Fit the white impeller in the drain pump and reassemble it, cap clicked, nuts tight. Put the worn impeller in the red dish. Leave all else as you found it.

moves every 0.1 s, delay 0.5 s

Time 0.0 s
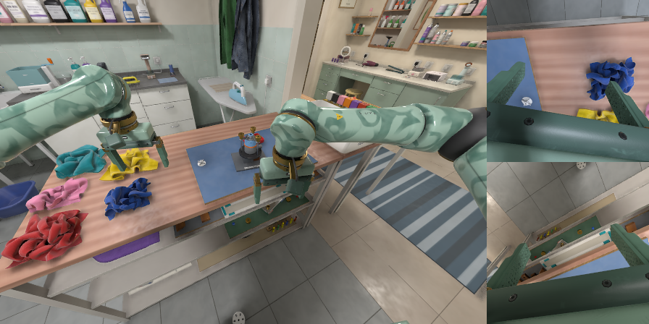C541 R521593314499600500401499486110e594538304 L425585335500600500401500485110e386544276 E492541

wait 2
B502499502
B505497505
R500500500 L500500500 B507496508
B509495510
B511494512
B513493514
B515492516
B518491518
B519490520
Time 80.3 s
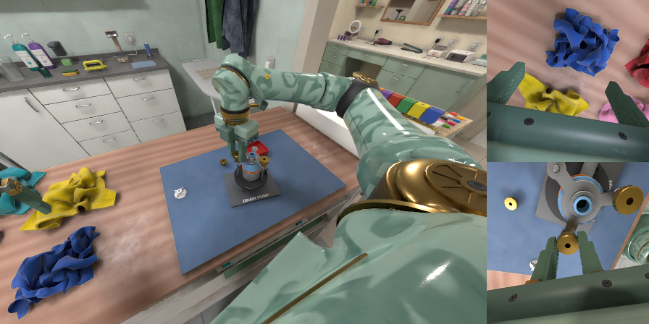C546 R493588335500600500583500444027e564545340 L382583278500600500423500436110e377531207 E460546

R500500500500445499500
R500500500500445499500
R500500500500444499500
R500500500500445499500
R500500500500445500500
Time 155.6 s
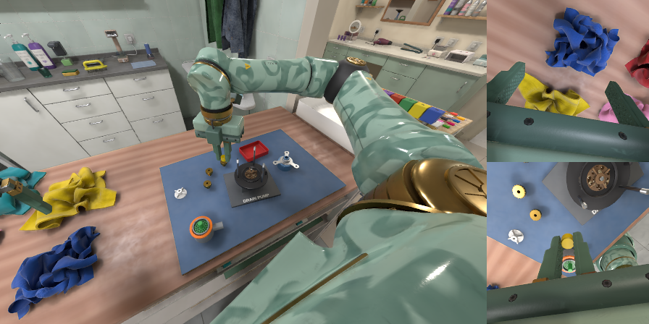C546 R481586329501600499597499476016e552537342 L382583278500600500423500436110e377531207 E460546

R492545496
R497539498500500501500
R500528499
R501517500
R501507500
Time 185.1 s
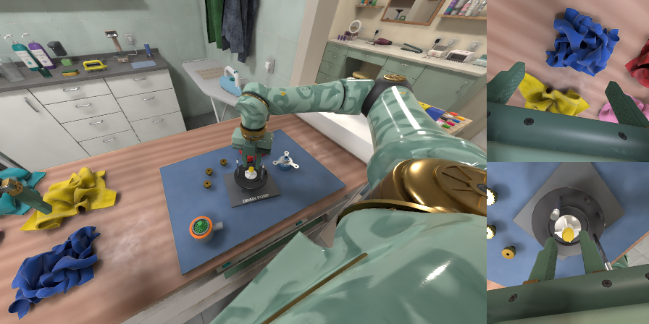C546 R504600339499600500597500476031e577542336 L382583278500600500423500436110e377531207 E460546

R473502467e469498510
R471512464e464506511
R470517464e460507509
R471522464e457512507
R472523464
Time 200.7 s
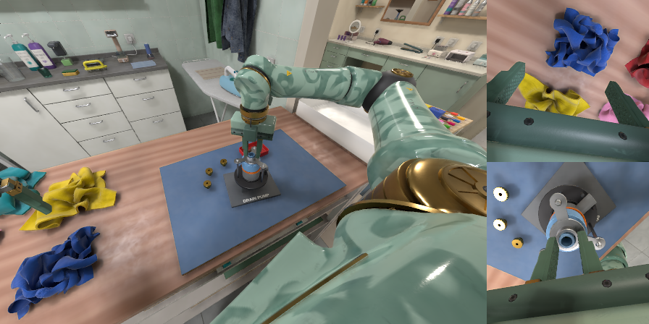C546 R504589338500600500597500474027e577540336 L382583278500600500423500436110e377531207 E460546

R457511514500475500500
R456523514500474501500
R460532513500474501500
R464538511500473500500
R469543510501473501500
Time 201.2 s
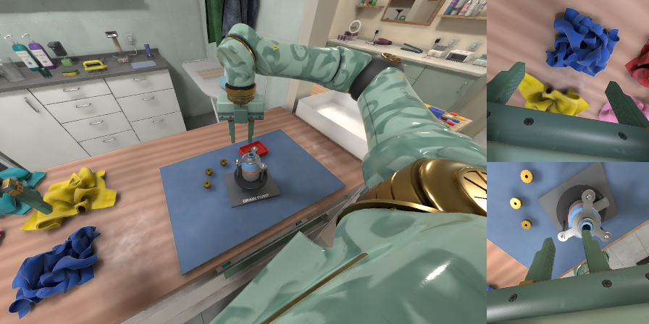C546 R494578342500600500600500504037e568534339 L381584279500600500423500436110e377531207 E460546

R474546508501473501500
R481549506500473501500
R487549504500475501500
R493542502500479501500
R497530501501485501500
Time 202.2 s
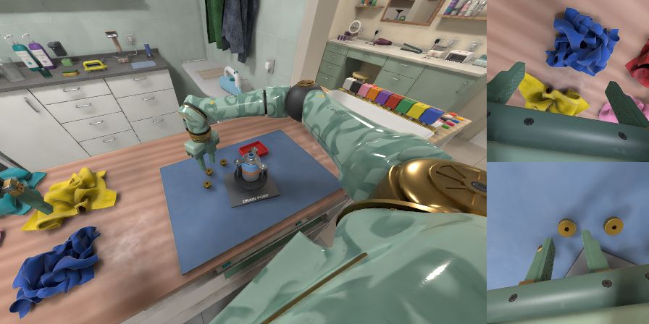C546 R464617351500600499556500583037e535548342 L382584279500600500423500436110e377531207 E460546

R500508499
R500515499
R500516500
R500512500
R500506499
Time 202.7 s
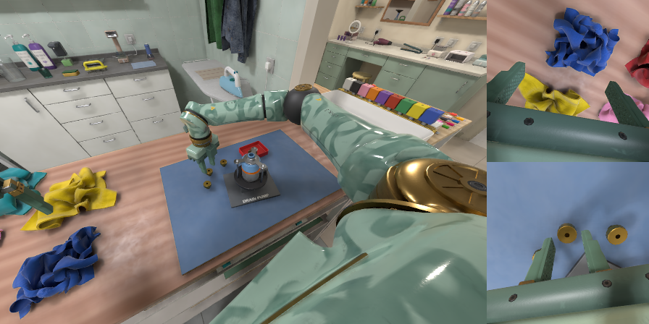C546 R464619352500600500552500585037e534550341 L381584279500600500423500436110e377531207 E460546

hold
hold
R501500500500500500463
hold
hold
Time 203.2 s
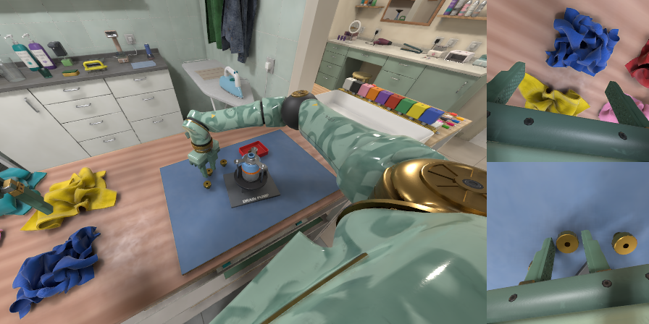C546 R464626351500600500552500585037e534553341 L382584279500600500423500436110e377531207 E460546

R500499500
hold
hold
hold
R501487499500491500500
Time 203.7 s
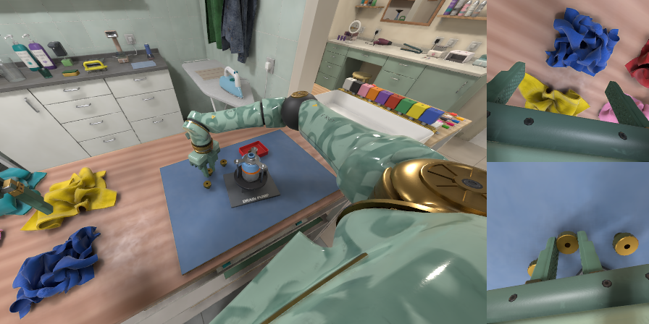C546 R464626352500600500552500585027e534554341 L381584279500600500423500436110e377531207 E460546

R501474499500481500500
R503462498500470500500
R506455497500461500500
R510451496500457500500
R515452494499456499500
R519453491499455499500
R524456489499455499500
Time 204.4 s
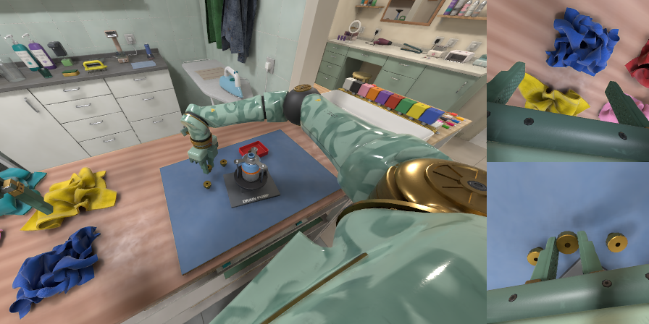C546 R464619351500600500535500594027e534550341 L381584279500600500423500436110e377531207 E460546

R530460487499456499500
R535466486499456499500
R539472484500455499500
R542478482500455499500
R544486480499455499500
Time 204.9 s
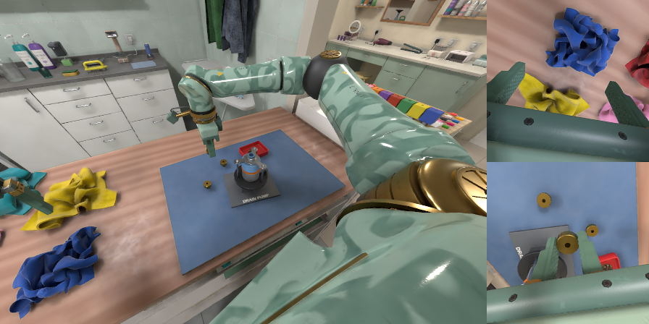C546 R471594348499600500455499590027e543534342 L382584279500600500423500436110e377531207 E460546

R546493480499455499500
R546501480499456499500
R543509481499458499500
R531514486499467499500
R517515492499477499500
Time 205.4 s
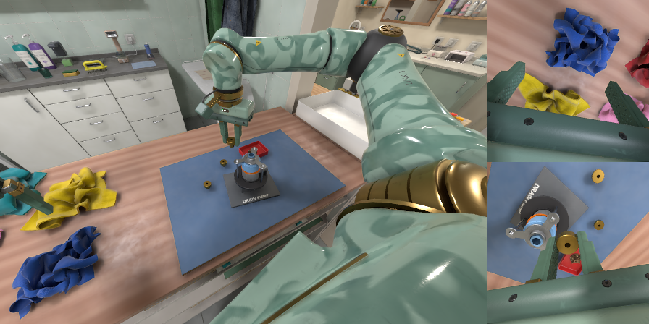C546 R491578340499600501404499527027e562524339 L381584279500600500423500436110e377531207 E460546

R507510496500488499500
R502503499500496500500
hold
hold
R501506500
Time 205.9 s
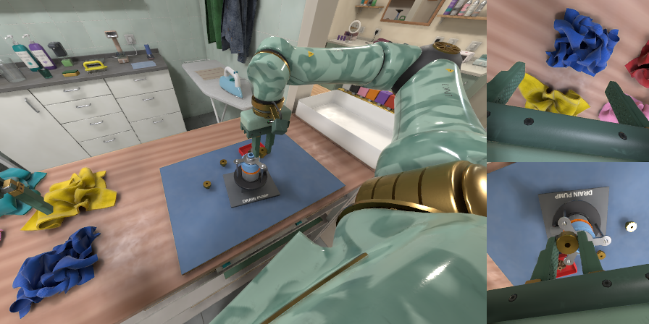C546 R511582332500600500410500457027e583528331 L381584279500600500423500436110e376531207 E460546

R501512500
R500513499
R500510499500504500500
R500505500500523500500
R501502499500544500500
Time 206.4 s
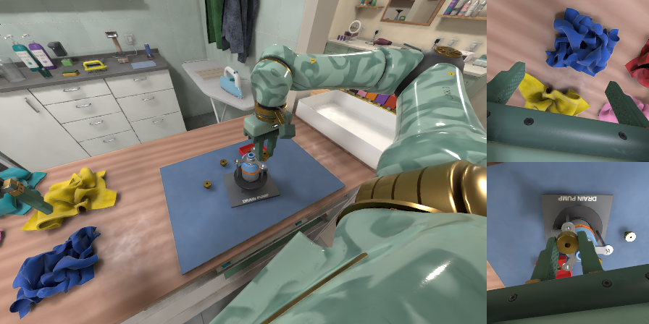C546 R512584331500600500413500450027e585530330 L381584279500600500423500436110e377531207 E460546

R501502499501554500500
R501502499501555500500
R501502499500556500500
R501502499500556500500
R500501499500556500500
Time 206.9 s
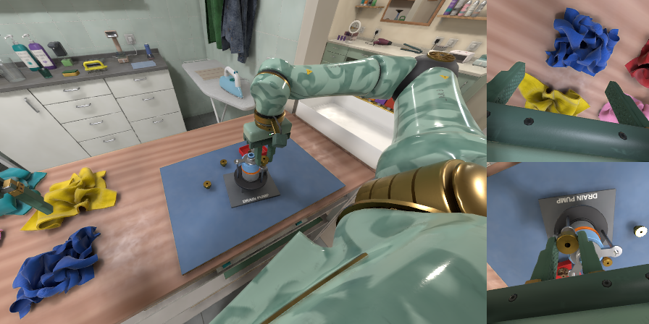C546 R512589331500600500404500472027e585532331 L381584279500600500423500436110e377531207 E460546

R500501499500556500500e500500500 Le500499500
R500501499501556500500
R500501499501556500500
R500501499500556500500
R500501499500557500500
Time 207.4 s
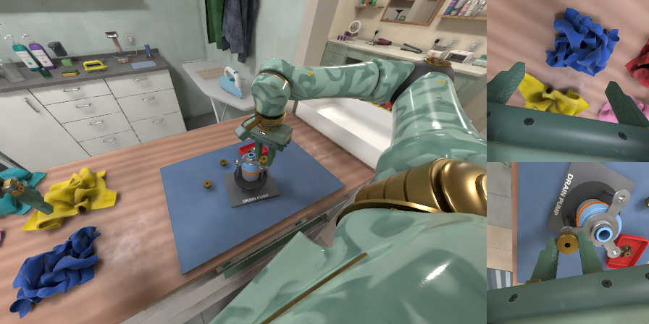C546 R513589331500600500426500568027e585534331 L381584279500600500423500436110e377531207 E460546

R500501500501556500500
R500501500501556500500
R500501500501556500500e499500501
R500501500500556500500
R500501500500556500500
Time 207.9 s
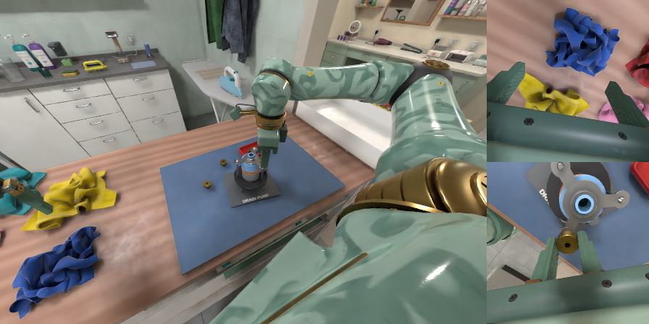C546 R513589331500600500521500598027e586535331 L382584279500600500423500436110e377531207 E460546

R500500500501556499500
R500500500500556499500
R500499500500556500500
R500499500501555499500e499498502
R501498500500556499500
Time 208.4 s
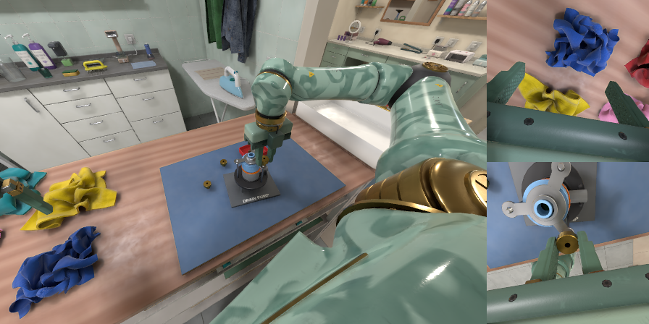C546 R513589331499600500595501531027e586536331 L382583279500600500423500436110e377531207 E460546

R501498500500556500500
R501497500500556500500
R501497500500556500500
R501497500500551500500
R501497500500532500500
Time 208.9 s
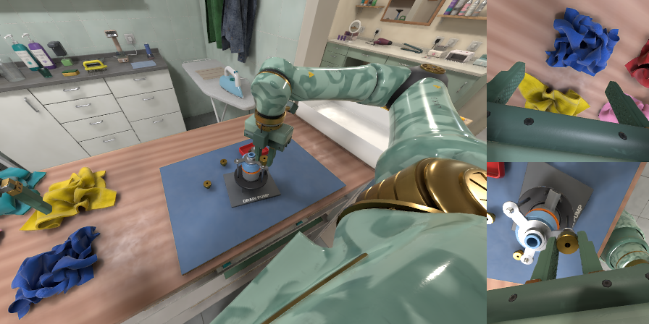C546 R513588330500600500575500434027e585537331 L382583278500600500423500436110e377530207 E460546

R501496500500512500500
hold
hold
R501496500500499500510
R501496500500495500508
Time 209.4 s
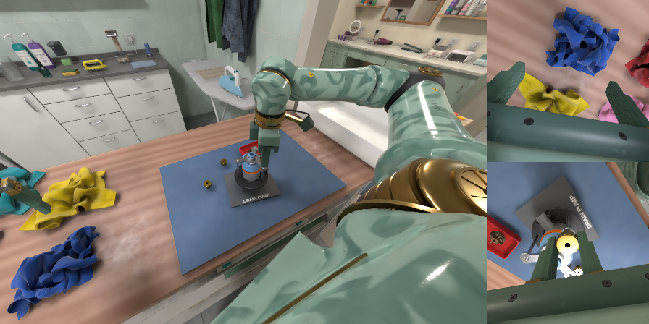C546 R513588330500600500487500401027e585538331 L382583278500600500423500436110e377530207 E460546

R501496499500476500500
R500499499500456500500
R500500500500447499500e499494501
R500500500500445499500
R500500499500444500500
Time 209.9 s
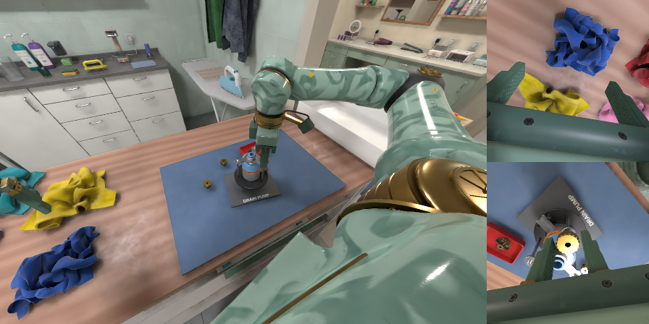C546 R513587331500600500483500401037e585538331 L382583278500600500423500436110e377530207 E460546

R501500499500444500500
R501500500500445500500
R500500500500445500500
R500500500500445500500
R500500499500445500500e501495500
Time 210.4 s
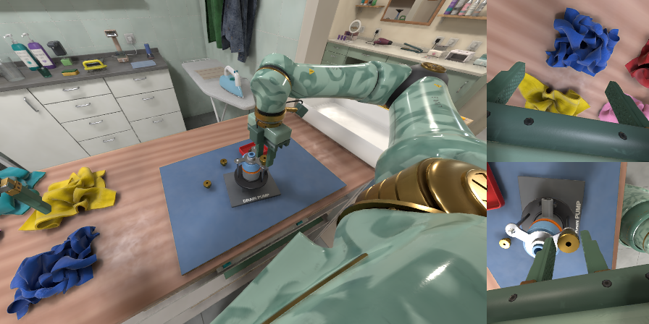C546 R513587331500600500563500422035e585536331 L382583278500600500423500436110e377530207 E460546

R501500499499444500500
R501500500500445500500
R500500500500445500500
R500499500500445500500
R500500499500445500500
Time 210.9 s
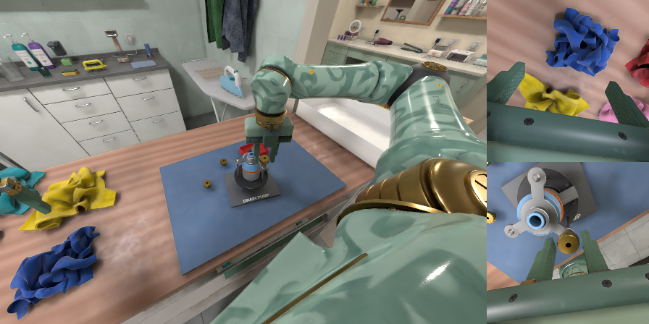C546 R513587331500600500599500515035e585536331 L382583278500600500423500436110e377530207 E460546

R501500499500444500500e500495499 Le500499500
R500500500500445500500
R500499500500445500500
R500500500500445500500
R501500499499445500500
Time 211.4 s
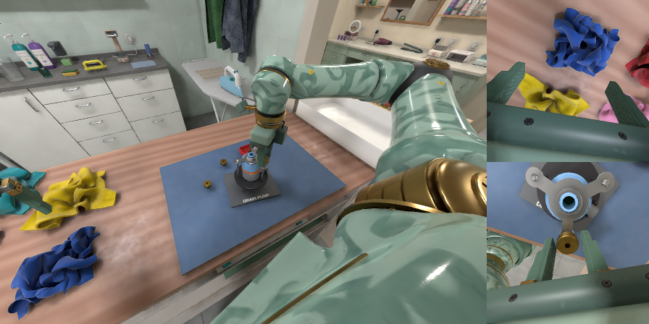C546 R513588331500600500538500593035e585535331 L382583278500600500423500436110e377530207 E460546

R501500499499444499500
R500500500500445500500
R500500500500445500500e499495499
R500500499500445500500
R500499499500445500500
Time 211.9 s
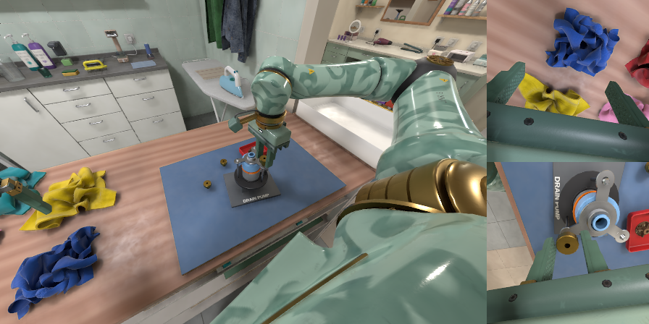C546 R513588331500600500439500579035e586533331 L382583278500600500423500436110e377530207 E460546

R501500500500449500465
R501500500500468500500
R500501500500492500500
R500501500500521500500
R500501500500544500500
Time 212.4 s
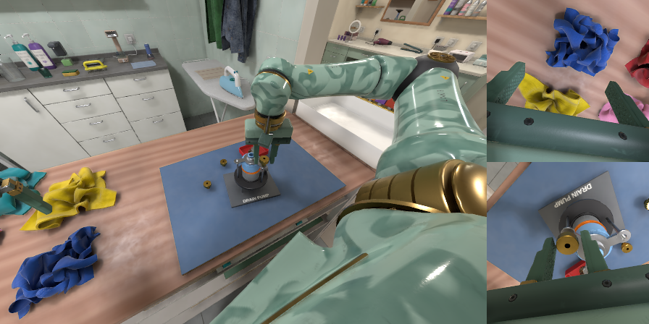C546 R513588331500600500401500487035e585532331 L382583279500600500423500436110e377530207 E460546

R500501500500555500500e499501500
R500501500500557500500
R500501500500556500500
R500501500500557500500
R500501500500557500500
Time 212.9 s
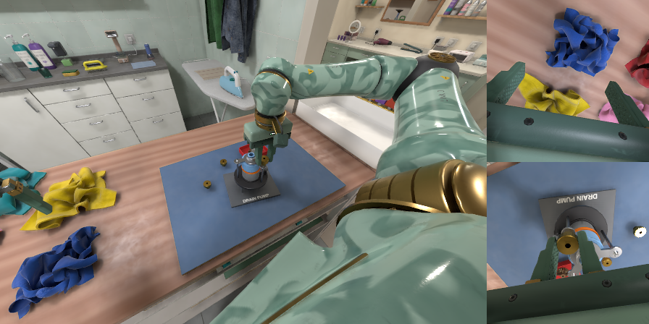C546 R513588331500600500404500471027e585532331 L382583279500600500423500436110e377530207 E460546

R500501500500557500500e500501499
R500501500501556500500
R500501500501557500500
R500501500500557500500
R500501500500557500500
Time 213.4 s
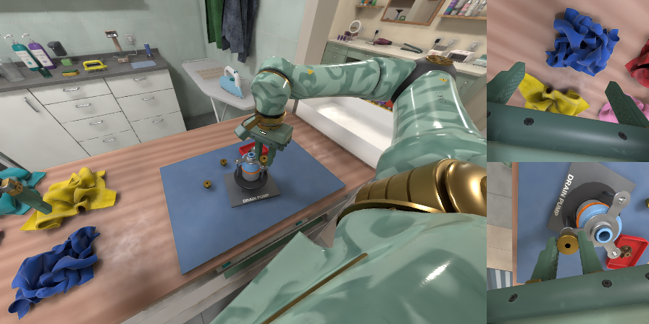C546 R513588331500600500426500568027e585533331 L382583279500600500423500436110e377530207 E460546

R500501500501556500500
R500501500501556500500e500501501
R500501500501557500500
R500501500501556500500
R500501500501556500500
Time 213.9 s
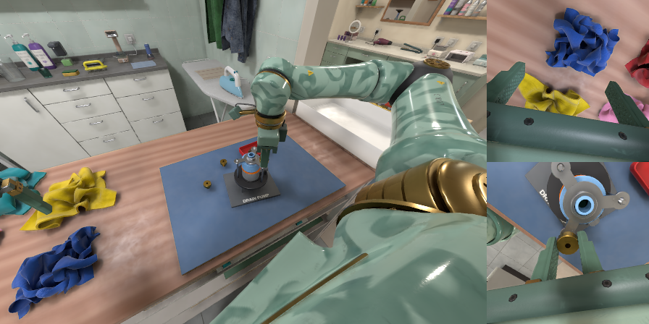C546 R513588331500600500521500598027e585535331 L382583279500600500423500436110e377530207 E460546

R500501500501557500500
R500501500501557499500e498500502
R500501500500557499500
R500501500500556500500
R500501500500556500500
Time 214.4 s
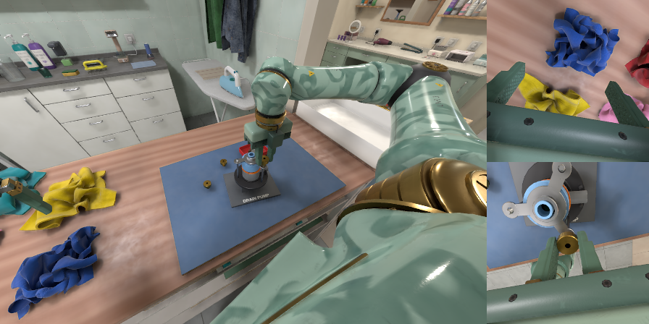C546 R513588331500600500595500532027e585536331 L382583278500600500423500436110e377530207 E460546

R500501500500557499500
R500501500500557499500e500500501
R500501500500556500500
R500500500500553500500
R500500500500533500500
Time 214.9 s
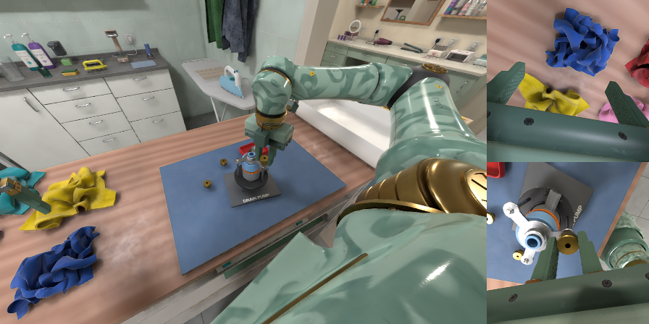C546 R513588331499600500576500435027e586537331 L382583278500600500423500436110e377530207 E460546

R500500500500512500500
hold
hold
R500500500500500500510
R500499500500496500508
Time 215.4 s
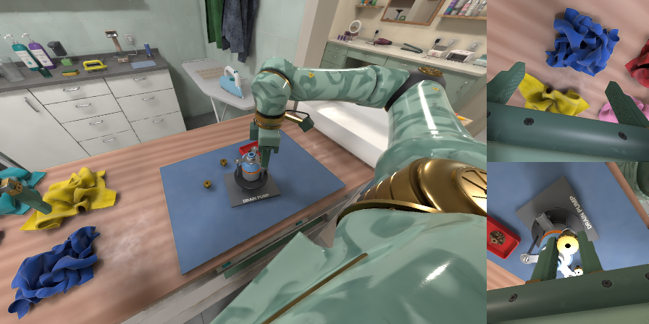C546 R513588331500600500487500401027e585538331 L382583278500600500423500436110e377530207 E460546

R500499500500477500500
R500499499500456500500
R501500499500447500500
R501500500500445500500
R500500500500444500500e500494500
